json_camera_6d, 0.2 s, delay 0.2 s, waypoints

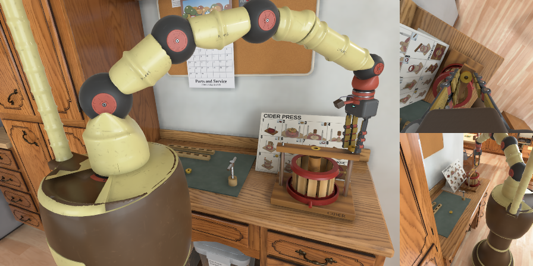R 558 43 891, 9 91 40, 13 39 -91, 35. Base. Camera 699, -9 -92 -39
{"arm": {"position": [0.558, 0.043, 0.891], "rotation": [0.988, -0.129, 0.085, 0.129, 0.386, -0.914], "gripper": 0.035}, "base": [0.000, 0.000, 0.000]}

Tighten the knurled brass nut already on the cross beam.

{"arm": {"position": [0.549, 0.043, 0.894], "rotation": [0.986, -0.132, 0.099, 0.142, 0.384, -0.912], "gripper": 0.035}, "base": [0.000, 0.001, 0.000]}
